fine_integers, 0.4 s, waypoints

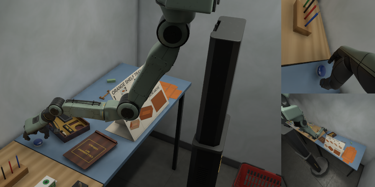R 719 115 49, 22 -28 -93, 84 55 3, 43, tips 20 13 148, 19 99 150, 8 52 90, -14 48 80. Base. Camera -181 1058 1093, 29 -79 -54, -94 -35 2
71910,11496,4883,13352,24588,-2093,4318,1956,1333,14841,1930,9891,15021,801,5232,8971,-1350,4806,7965,0,0,0

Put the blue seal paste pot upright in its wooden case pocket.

71880,11633,4251,13384,24578,-2063,4340,1945,1352,14842,1928,9851,15020,797,5240,8885,-1349,4806,7976,7,0,3
